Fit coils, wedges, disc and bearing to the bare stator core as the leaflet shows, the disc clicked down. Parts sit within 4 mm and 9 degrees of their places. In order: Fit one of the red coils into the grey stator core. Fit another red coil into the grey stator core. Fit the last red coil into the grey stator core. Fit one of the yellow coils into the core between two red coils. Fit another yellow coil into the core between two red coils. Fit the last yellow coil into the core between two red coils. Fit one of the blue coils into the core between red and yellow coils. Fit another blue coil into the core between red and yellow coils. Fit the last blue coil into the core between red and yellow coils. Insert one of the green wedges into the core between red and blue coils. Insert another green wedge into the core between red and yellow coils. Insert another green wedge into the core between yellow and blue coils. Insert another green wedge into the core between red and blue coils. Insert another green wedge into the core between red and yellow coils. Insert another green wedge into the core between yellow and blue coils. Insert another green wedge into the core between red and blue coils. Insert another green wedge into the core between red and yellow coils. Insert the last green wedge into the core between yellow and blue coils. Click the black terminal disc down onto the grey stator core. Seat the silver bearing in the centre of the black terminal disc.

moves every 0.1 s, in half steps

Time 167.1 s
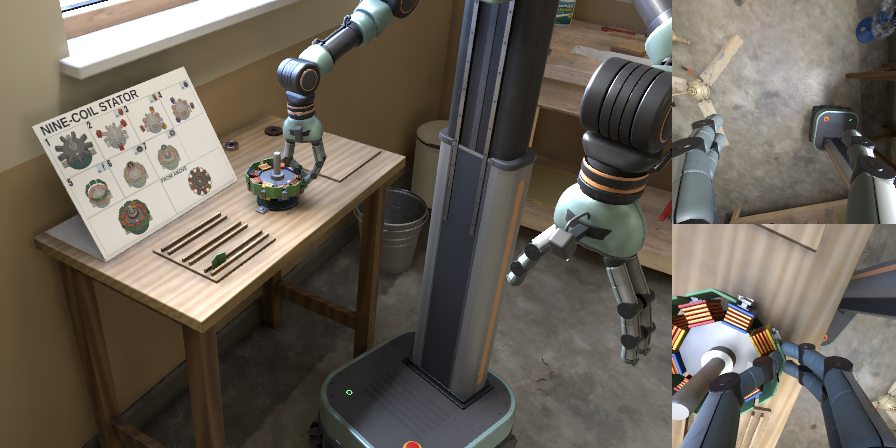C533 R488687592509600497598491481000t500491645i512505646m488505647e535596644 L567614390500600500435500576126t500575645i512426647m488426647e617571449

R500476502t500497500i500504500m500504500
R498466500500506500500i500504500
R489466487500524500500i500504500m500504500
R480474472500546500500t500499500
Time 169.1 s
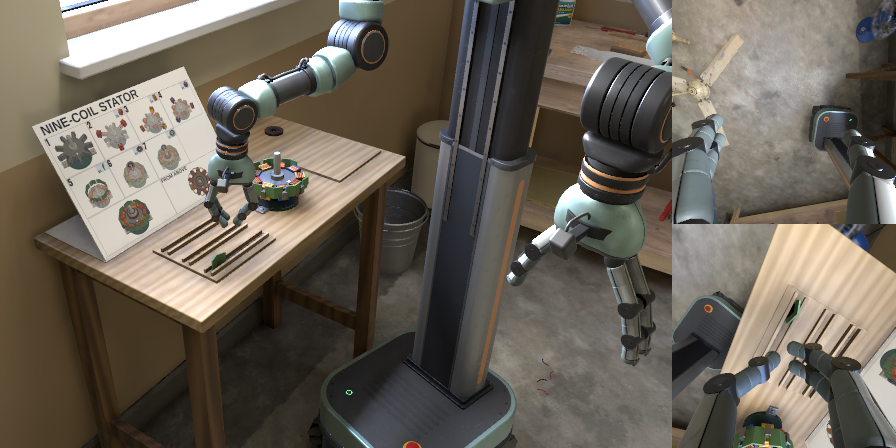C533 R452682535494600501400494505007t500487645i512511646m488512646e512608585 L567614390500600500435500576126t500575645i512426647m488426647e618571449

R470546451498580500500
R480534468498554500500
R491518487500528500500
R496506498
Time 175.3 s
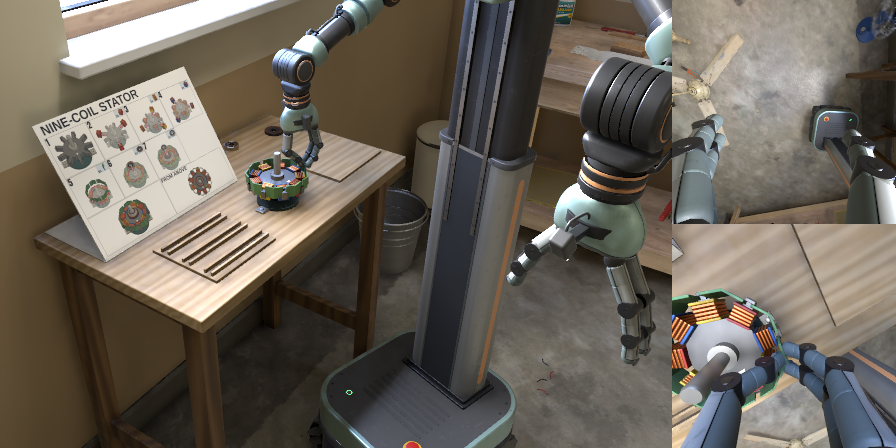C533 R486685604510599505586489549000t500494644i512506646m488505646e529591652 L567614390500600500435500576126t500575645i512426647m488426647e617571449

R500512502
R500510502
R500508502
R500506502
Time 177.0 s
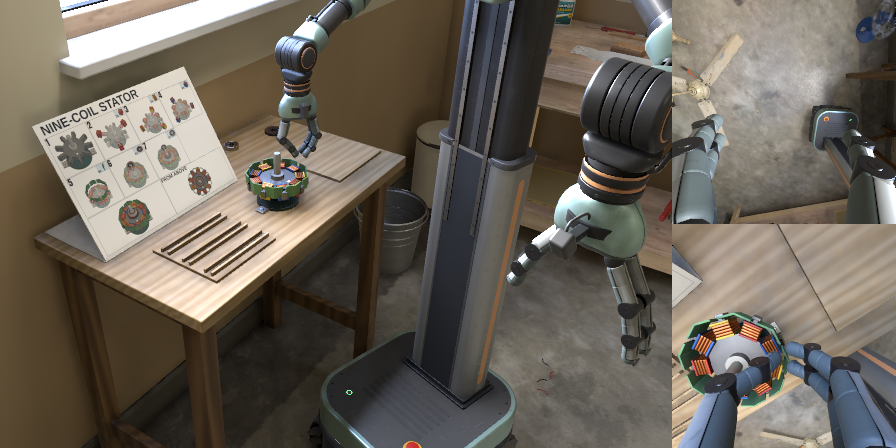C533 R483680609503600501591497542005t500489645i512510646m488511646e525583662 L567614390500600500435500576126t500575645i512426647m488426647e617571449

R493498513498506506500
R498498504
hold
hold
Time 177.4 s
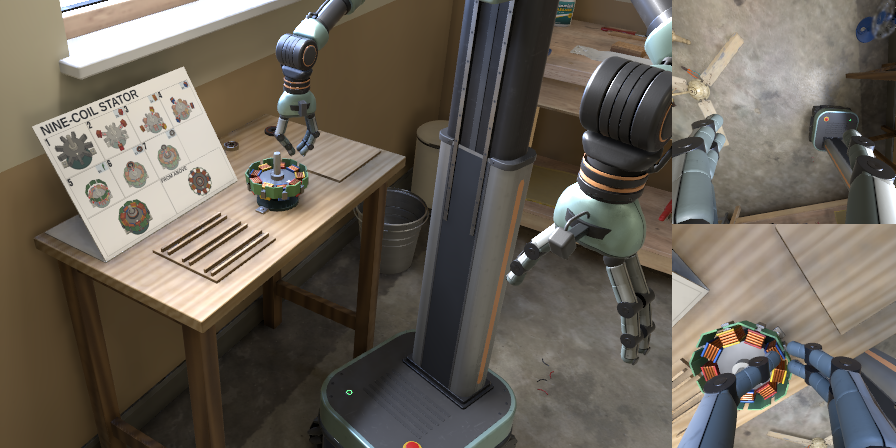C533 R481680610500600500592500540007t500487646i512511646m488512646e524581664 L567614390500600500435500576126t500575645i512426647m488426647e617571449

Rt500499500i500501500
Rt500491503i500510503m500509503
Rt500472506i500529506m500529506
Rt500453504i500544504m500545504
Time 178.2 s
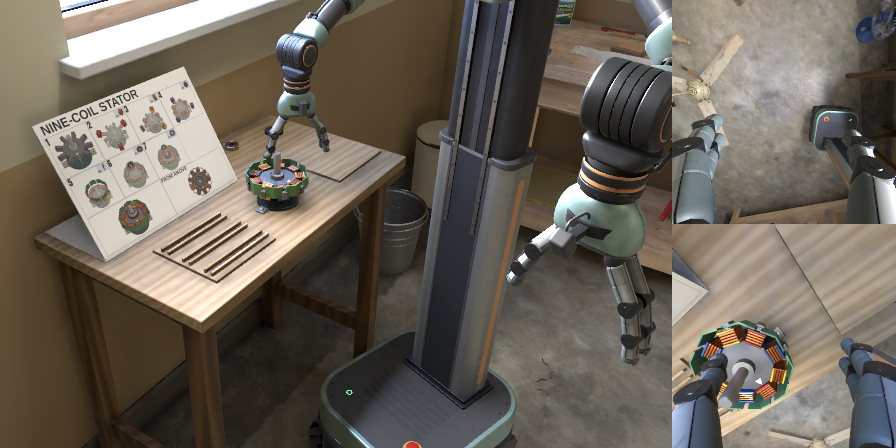C533 R482680610500600500592500540126t500426646i512572647m488572647e524581664 L567614390500600500435500576126t500575645i512426647m488426647e617571449

Ri500504499
Rt500504500i500496500m500497500
R499500508500502500500t500512500i500488500m500488500
R497500516500506500500t500512500i500488500
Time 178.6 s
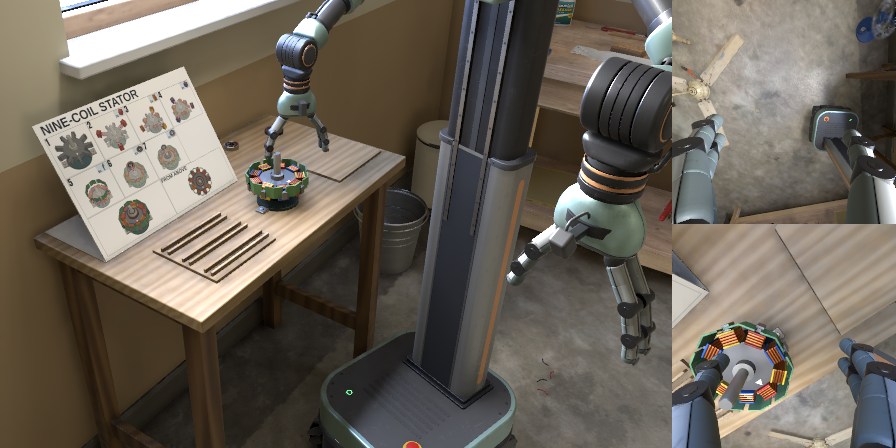C533 R481680610500600500592500539122t500430646i512568647m488569647e524581664 L567614390500600500435500576126t500575645i512426647m488426647e617571449

R489498531500516500500t500511499i500489499m500490499
R482498549500526500500t500507499i500489499m500490499
R473500560498530500500t500506500i500488500m500489500
R469500566498534500500t500505500i500487500m500488500
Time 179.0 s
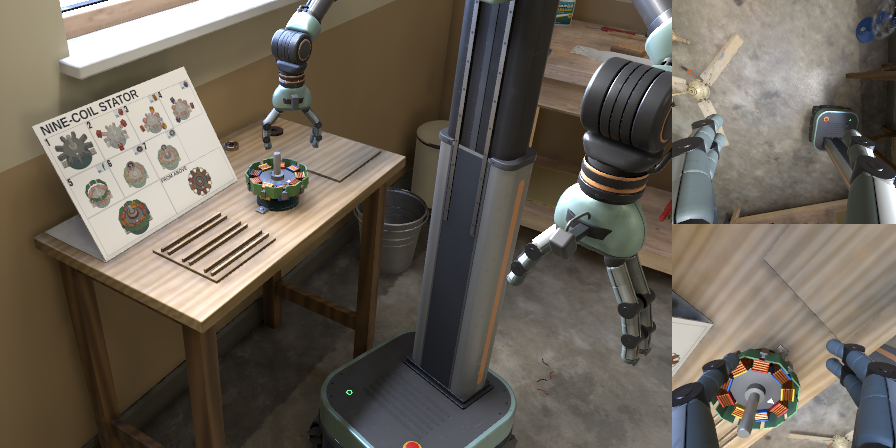C533 R477680621500600499598500522093t500442645i512552646m488553647e515573671 L567614390500600500435500576126t500575645i512426647m488426647e617571449

R463500567500536500500t500506500i500487496m500488499
R461498565500536500500t500507500i500488492m500488495
R459498565500534500500t500508500i500492492m500488489
R459498565500534500500t500509499i500495493m500494493
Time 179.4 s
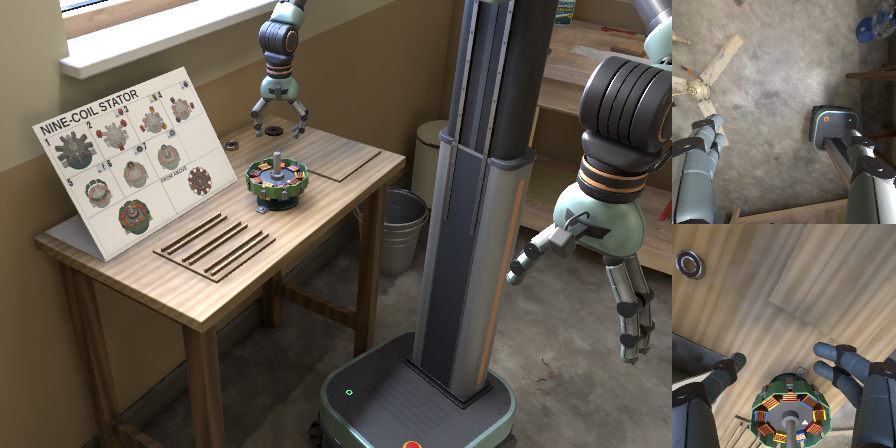C533 R469680634500600499600500496070t500450646i512538639m488537640e500562675 L567614390500600500435500576126t500575645i512426647m488426647e617571449

R459500565500536500500t500509495i500496494m500496493
R461500565500536502500t500510492m500498496
R463498565500534502500t500508492
R467498568500534500500t500505493m500499498
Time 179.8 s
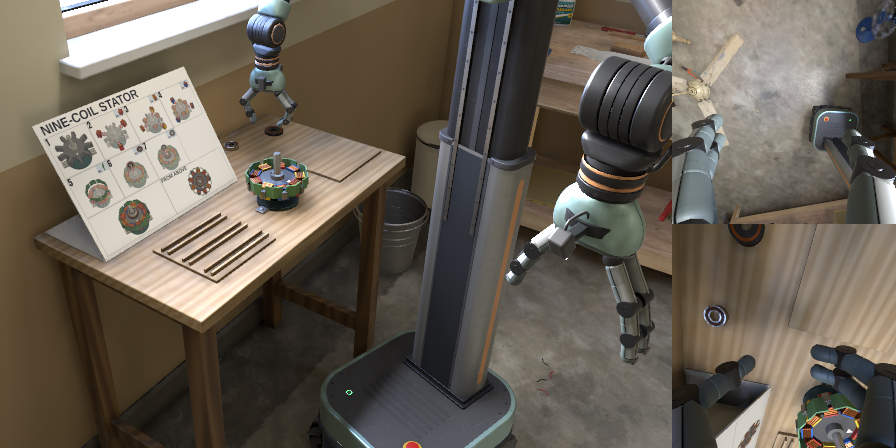C533 R461680647500600499596500471055t500462638i512534634m488535635e489553676 L567614390500600500435500576126t500575645i512426647m488426647e617571449

R471498568500534500500t500503495
R475500566500534500500t500501500i500499499m500498499
R478500571500536500500t500503502i500496499m500496499
R480502569500534502500t500500499i500501500m500501500
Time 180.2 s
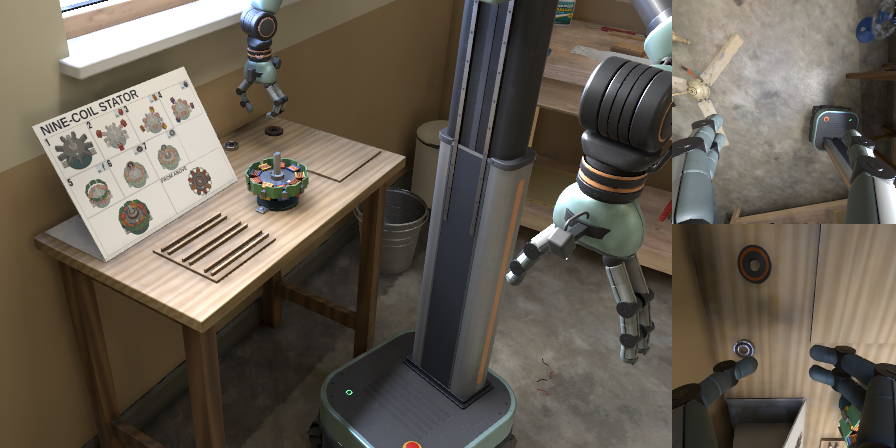C533 R455680661500600499585499448050t500465636i512532633m488532633e485549675 L567614390500600500435500576126t500575645i512426647m488426647e617571449

R484510573502534504500t500500497
R492526574504536504500i500502501
R508548577504536504500m500501500
R524566580502534504500
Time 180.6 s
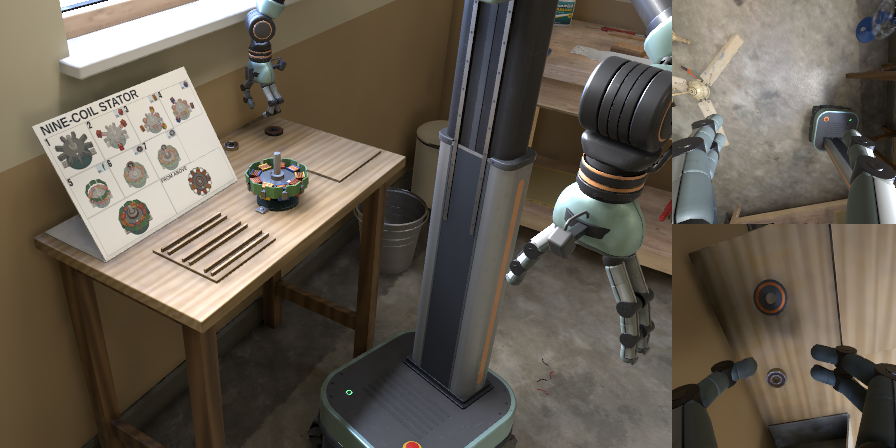C533 R454687677498600501569503428053t500464633i512534634m488535634e492557675 L567614390500600500435500576126t500575645i512426647m488426647e618571449

R532570575500530500500
R531566567498526496500
R524550548496520496500
R518530529498512498500
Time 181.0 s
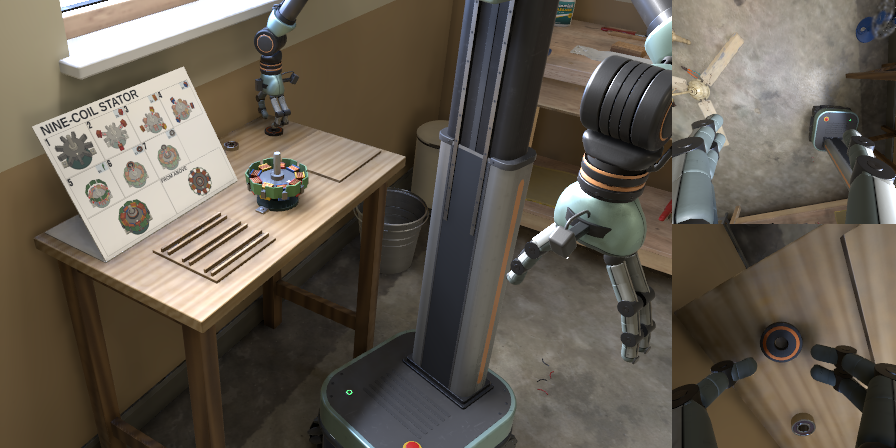C533 R460700688500600499556499417053t500464633i512534634m488535634e499575668 L567614390500600500435500576126t500575645i512426647m488426647e617571449

R509510515502506500500
R506504506502502500500
R502500502
hold
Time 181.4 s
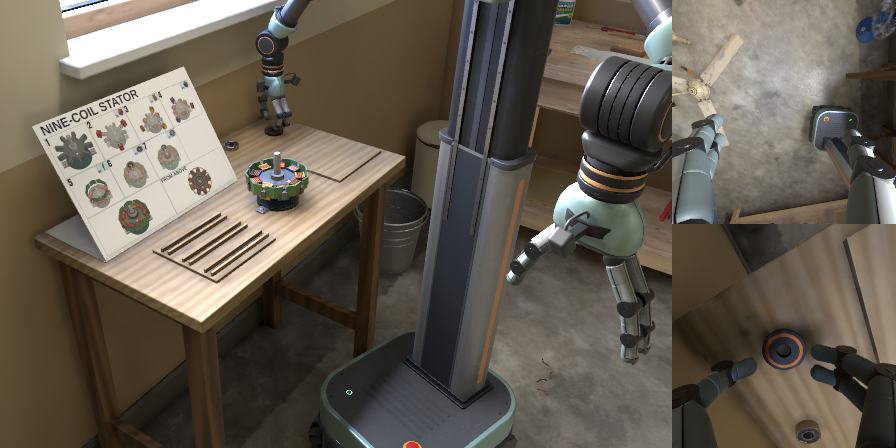C533 R461701689500600500555500416053t500464633i512534634m488535634e500577666 L567614390500600500435500576126t500575645i512426647m488426647e617571449

hold
hold
R500504502
R502510502
R502522502
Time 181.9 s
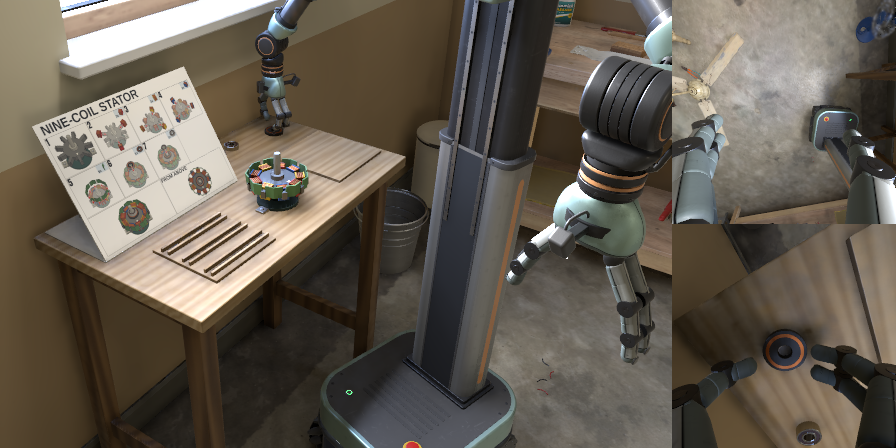C533 R461702690500600500555500417053t500464633i512534634m488535634e499578665 L567614390500600500435500576126t500575645i512426647m488426647e617571449

R502528502
R502526500
R502516502t500504497i500496496m500496497
R502508502t500506497m500495497
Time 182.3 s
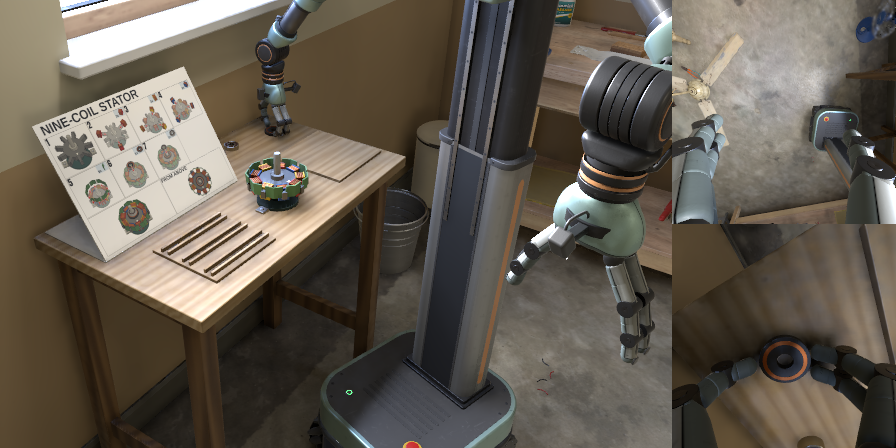C533 R461707690500600500555500417052t500465632i512534634m488534633e497584659 L567614390500600500435500576126t500575645i512426647m488426647e617571449

R502502502t500505497i500496497m500495497
Rt500501499i500496499m500496499
Rt500497502i500499500m500501500
Rt500501502i500497499m500499500
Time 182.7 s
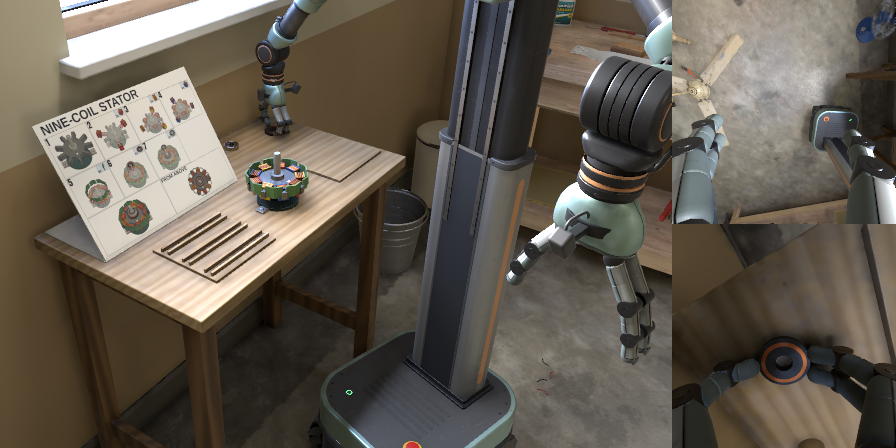C533 R461707690500600500555500416046t500468630i512530631m488531631e497585659 L567614390500600500435500576126t500575645i512426647m488426647e617571449

Ri500499499
Rt500504498i500497499m500497499
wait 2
R502498500
R500488502
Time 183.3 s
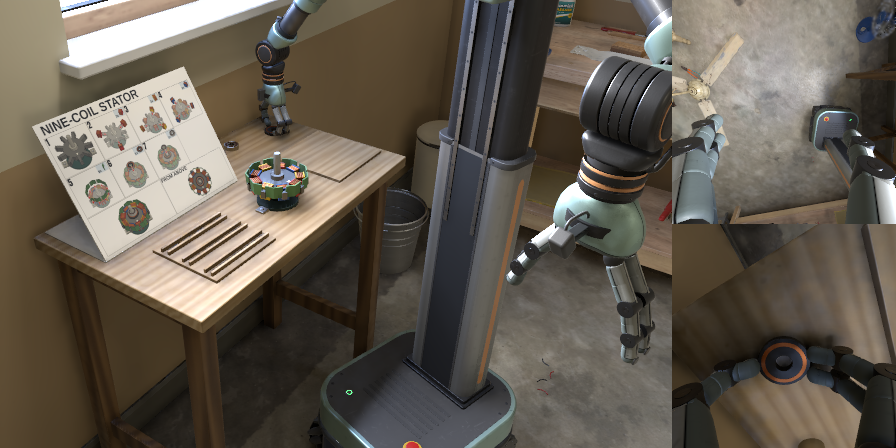C533 R461707690500600500555500416045t500468630i512529630m488530631e497585659 L567614390500600500435500576126t500575645i512426647m488426647e617571449

R500480500
R503476492
R506478478t500504498i500496499m500498499
R506474452t500505498m500497499
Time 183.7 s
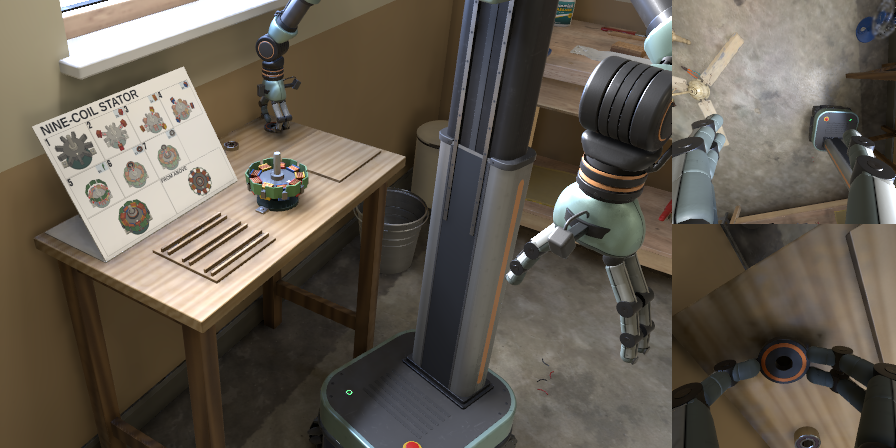C533 R461703688500600500555500416045t500468630i512529630m488530630e500579665 L567614390500600500435500576126t500575645i512426647m488426647e617571449

R510470427i500495499
R512464405t500506498m500496499
R513456387i500494499
R514452373t500507498i500493498m500495499
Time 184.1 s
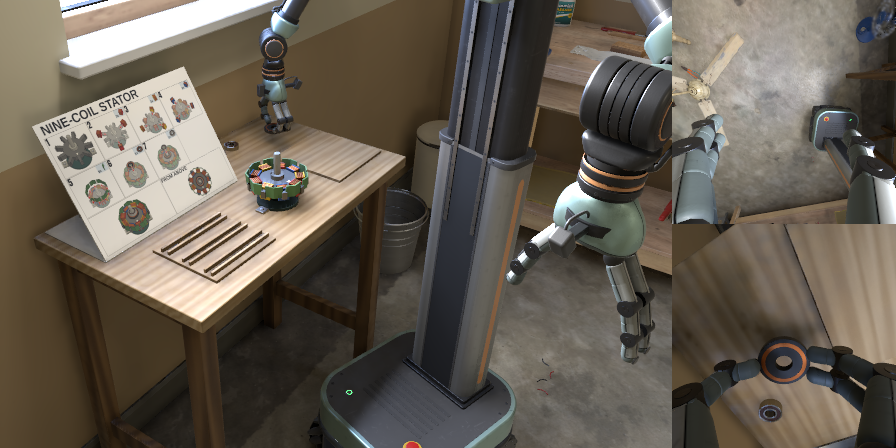C533 R463695669499600500555501417045t500468630i512529631m488530630e502568673 L567614390500600500435500576126t500575645i512426647m488426647e617571449

R517450367
R515450367t500508497m500494498
R515450367
R515450367t500509496i500492497
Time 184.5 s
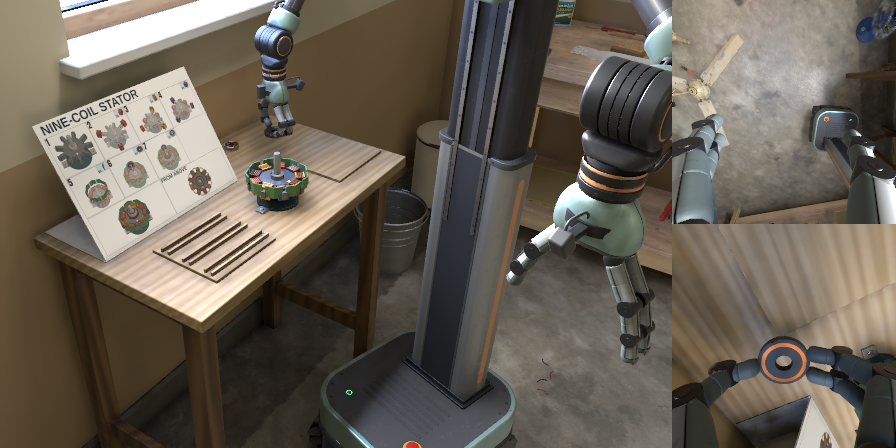C533 R466685642499600500555501417044t500468630i512529631m488529631e500563675 L567614390500600500435500576126t500575645i512426647m488426647e617571449

R515448365
R515450367
R514452369
R514458375
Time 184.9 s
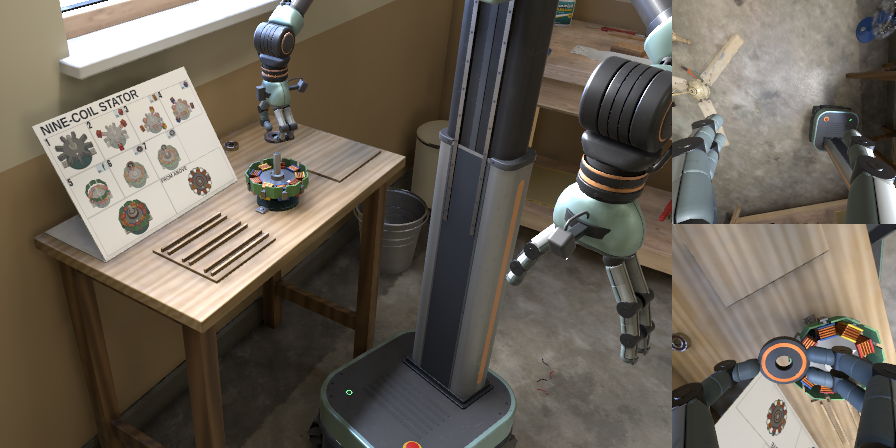C533 R469675614499600500555500416044t500468630i512529631m488530631e507574670 L567614390500600500435500576126t500575645i512426647m488426647e617571449

R513470391
R510486421
R507500458
R503508486
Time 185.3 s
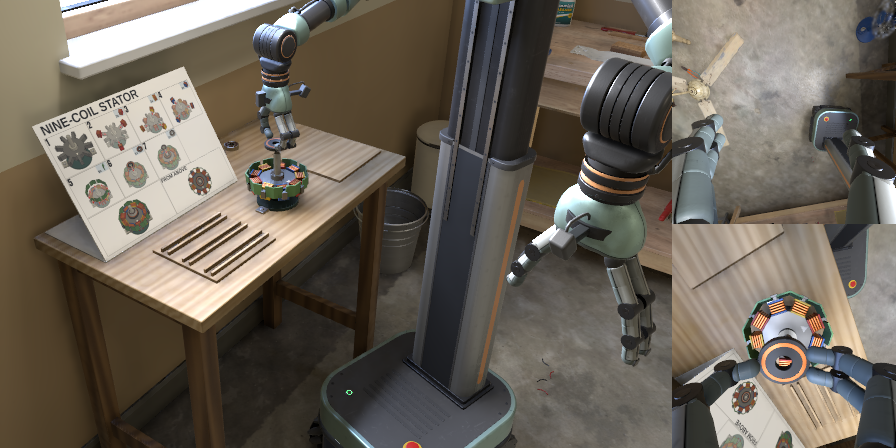C533 R470671596500600500555500416044t500468630i512529631m488530631e518590657 L567614390500600500435500576126t500575645i512426647m488426647e617571449

R500514500
R500512504
R500506502
hold
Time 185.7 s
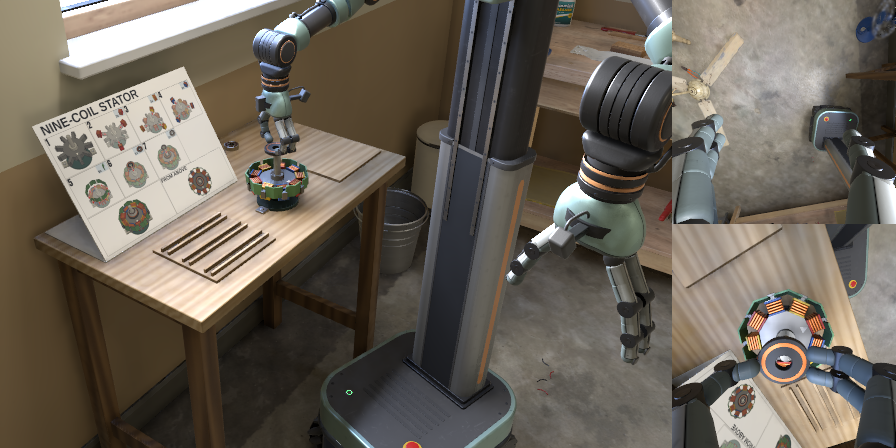C533 R470673596500600500555500417044t500468630i512529631m488530631e519591655 L567614390500600500435500576126t500575645i512426647m488426647e618571449

hold
R502500502
hold
hold
hold
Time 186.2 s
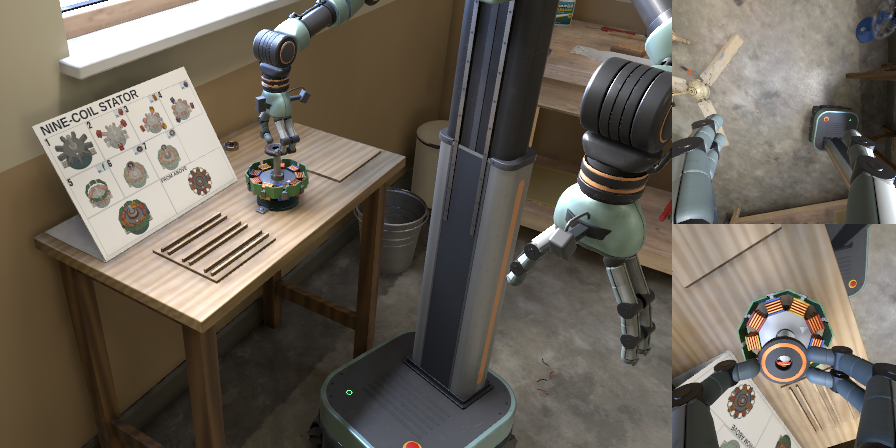C533 R470674596500600500555500416044t500468630i512529631m488530631e519591655 L567614390500600500435500576126t500575645i512426647m488426647e618571449

hold
hold
R502500500496500502500
R504500500496500504500
R504504502
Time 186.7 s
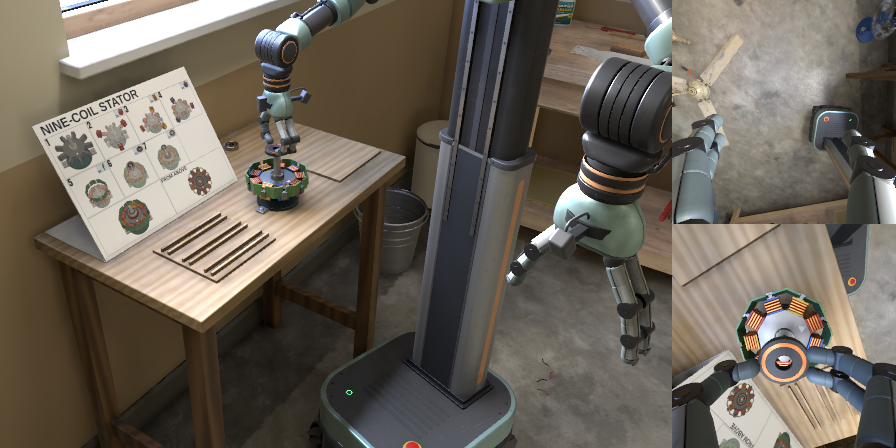C533 R471674596498600498555499416044t500468630i512529631m488530631e520591655 L567614390500600500435500576126t500575645i512426647m488426647e617571449

R504506502498500502500
R502508502
R500510504
R500510502
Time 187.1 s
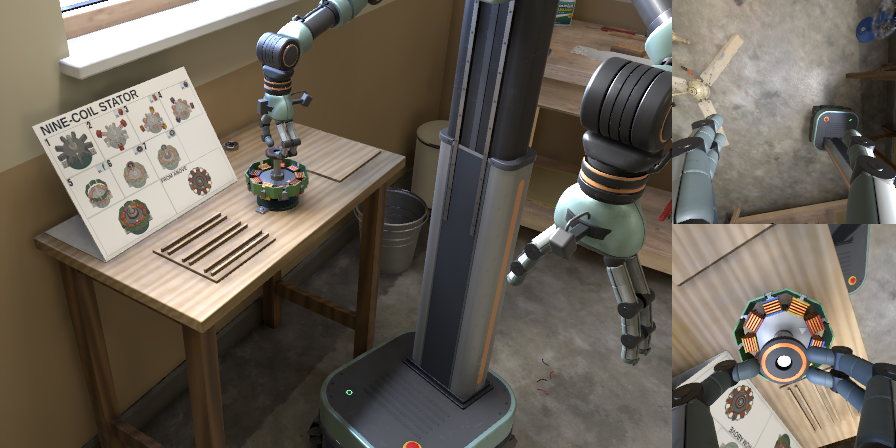C533 R471676596498600497555499416044t500468630i512529631m488530631e521591655 L567614390500600500435500576126t500575645i512426647m488426647e617571449

R500506502
Ri500491496
hold
hold
R502504502t500512496i500489496m500492498
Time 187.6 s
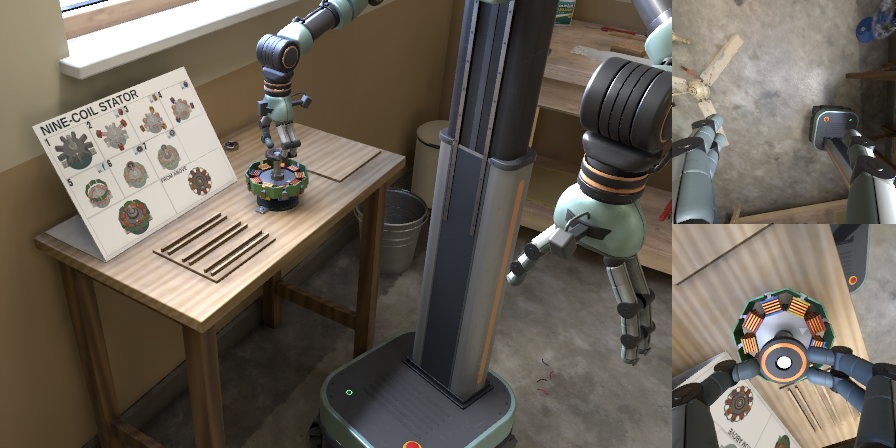C533 R471677596498600497555499417044t500468630i512529631m488530630e521591654 L567614390500600500435500576126t500575645i512426647m488426647e617571449

R502510502t500518492i500484493m500486495
R502522502t500521490i500481491m500484494
R502534502
R502542502
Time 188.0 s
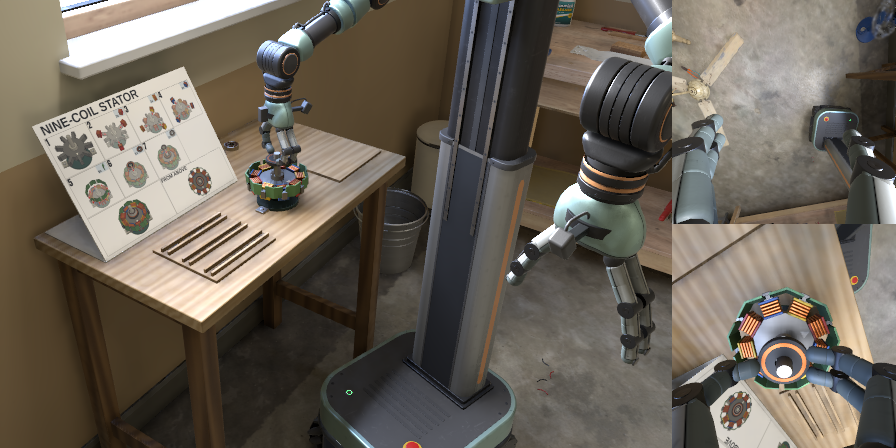C533 R471681596498600497555499417043t500469630i512529630m488529630e523593651 L567614390500600500435500576126t500575645i512426647m488426647e617571449

R500540504t500521490m500483494
R500530504t500521489
R500518502
R500514502
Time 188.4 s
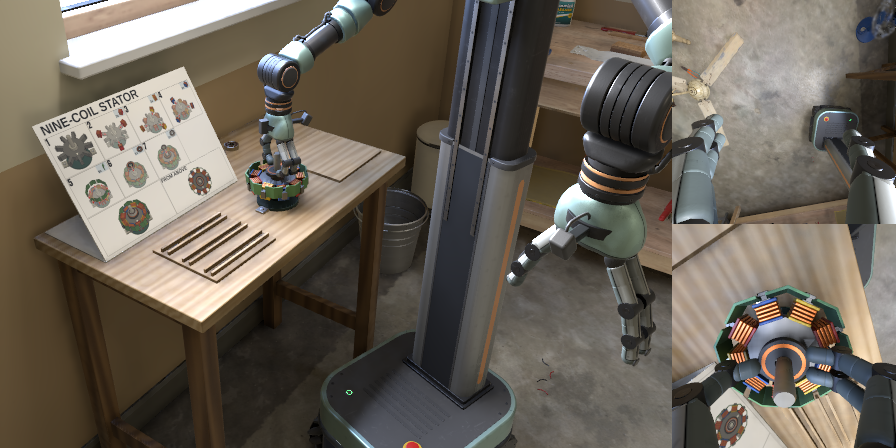C533 R471687596498600497555499417044t500468630i512529630m488529631e524596648 L567614390500600500435500576126t500575645i512426647m488426647e617571449

R500514504
R500518504
R500520504
R500520504
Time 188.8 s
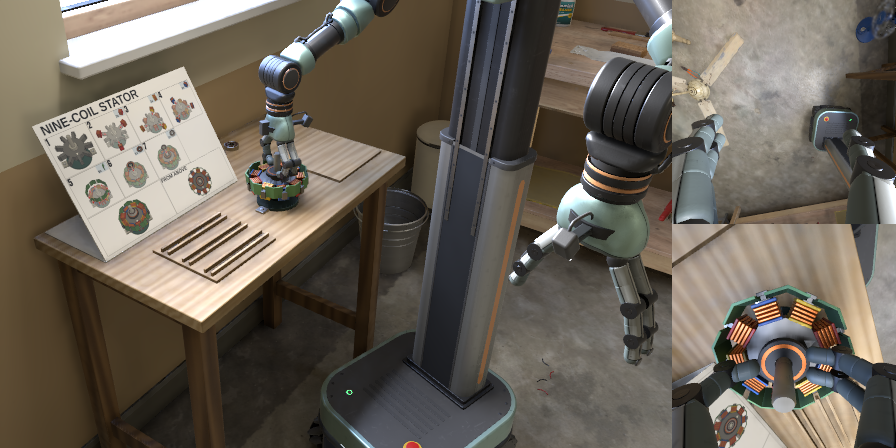C533 R471688596497600497555499417044t500468629i512529630m488529630e524596647 L568614390500600500435500576126t500575645i512426647m488426647e617571449

R500520504
hold
R500518504
R500512504
R500504504
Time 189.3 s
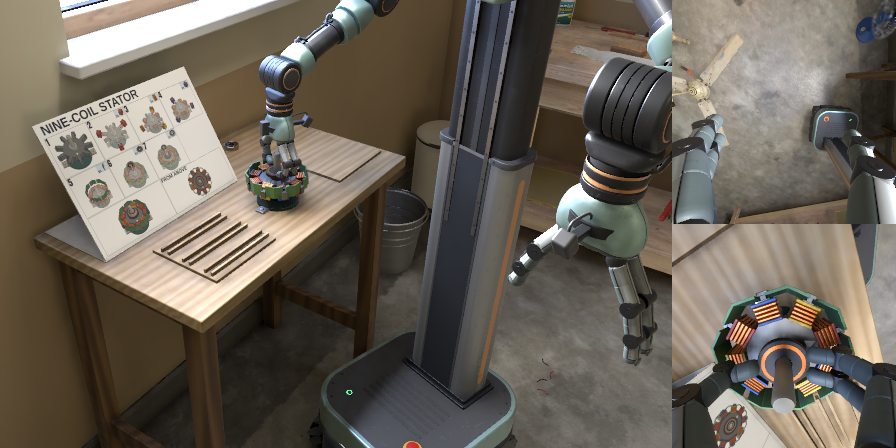C533 R471688596497600497555499417044t500468628i512529630m488529630e524596648 L567614390500600500435500576126t500575645i512426647m488426647e617571449

R500500504
R500496504
R500494502t500521491i500481492m500482492
hold
R500496502
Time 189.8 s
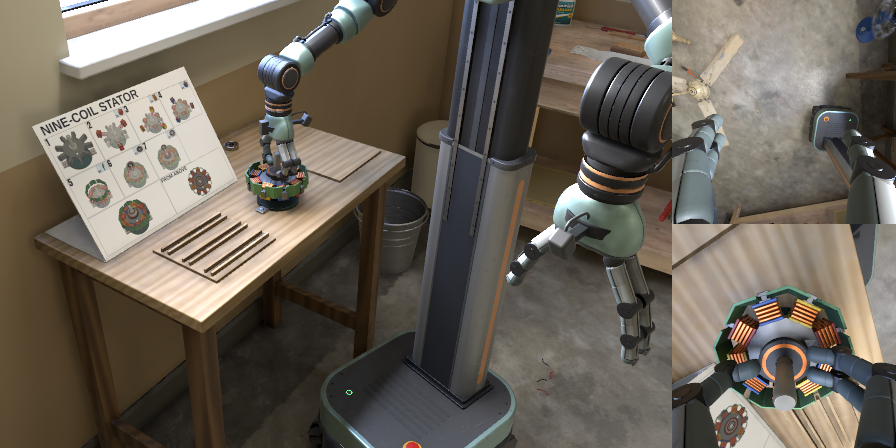C533 R471688596497600498555499417044t500469629i512529631m488530631e524596648 L567614390500600500435500576126t500575645i512426647m488426647e617571449

hold
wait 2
R500500502500500500500
hold
hold
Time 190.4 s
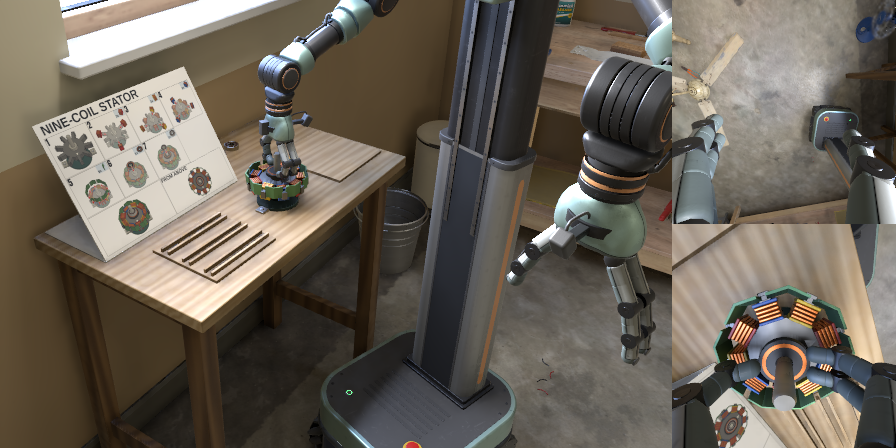C533 R471688596497600498555500417044t500469630i512529631m488530631e524596647 L567614390500600500435500576126t500575645i512426647m488426647e617571449

hold
Rt500513495i500488496m500489496
R500498502498500500500t500502499i500498499m500498499
Rt500499500i500501500m500501500
Rt500497500i500503500m500503500
Rt500496500i500504501m500504502
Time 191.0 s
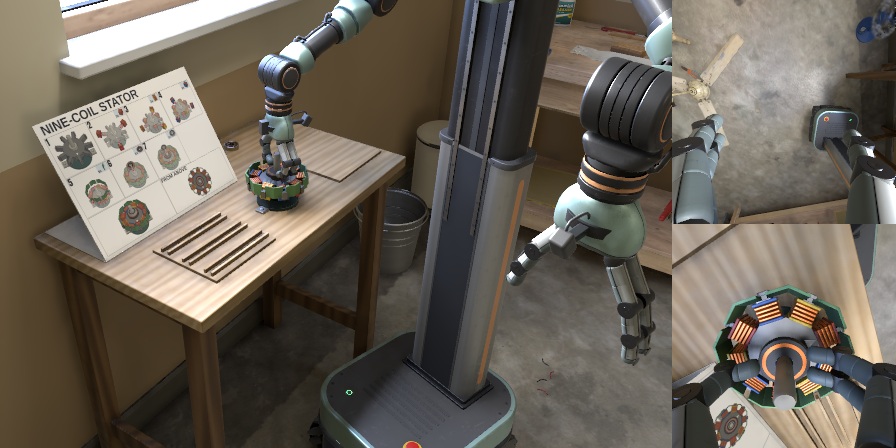C533 R471688596497600497555499417045t500468629i512530631m488531631e524596648 L567614390500600500435500576126t500575645i512426647m488426647e617571449

Rt500495503i500505503m500504503
R502498504t500498502i500503502m500502502
hold
Rt500501501
